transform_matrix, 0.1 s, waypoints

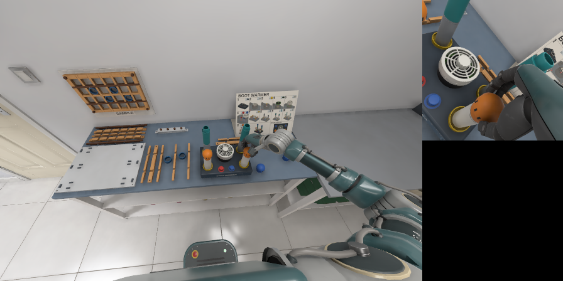R 509 -236 196, 2 0 -100, 94 34 2, 41, tips 15 18 124, 25 74 125, 6 75 125, -10 42 56, -22 41 51. Base. Camera 123 -10 788, 62 -6 -78, -9 -100 0
matrix: -0.335 0.942 0.016 0.509 0.942 0.335 0.000 -0.236 -0.006 0.015 -1.000 0.196; gripper: 0.041; thumb: 0.015 0.018 0.124; index: 0.025 0.074 0.125; middle: 0.006 0.075 0.125; ring: -0.010 0.042 0.056; little: -0.022 0.041 0.051
base: 0.000 0.000 0.000

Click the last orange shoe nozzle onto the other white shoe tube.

matrix: -0.347 0.938 0.005 0.507 0.938 0.347 -0.005 -0.237 -0.007 0.003 -1.000 0.191; gripper: 0.027; thumb: 0.016 0.030 0.122; index: 0.024 0.068 0.124; middle: 0.006 0.069 0.123; ring: -0.009 0.041 0.057
base: 0.000 0.001 0.000
